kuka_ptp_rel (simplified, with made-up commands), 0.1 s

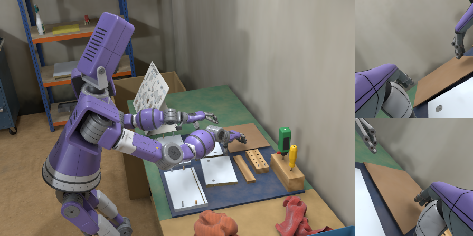R joints 71 5 -55 54 36 -36 8, 660 61 882, 22 14 -97, 81 53 26, 96, tips 16 -11 123, 21 106 124, 4 106 125, -12 107 122. L joints 27 28 -15 100 -8 -35 40, 585 255 897, 56 3 -83, -83 -6 -56, 96, tips 14 12 123, 21 -102 125, 4 -106 125, -13 -107 122. Torso joints 483. Base. Camera 129 -1523 1999, 14 86 -49, 98 -20 -6

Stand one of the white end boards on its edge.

R: PTP_REL {A1 -0.68, A2 1.53, A3 0.24, A4 2.10, A5 0.14, A6 -0.55, A7 0.06}
L: PTP_REL {A1 0.06, A2 -0.52, A3 -0.14, A4 0.21, A5 -0.44, A6 -0.39, A7 -0.06}
L: GRIP(95.7)
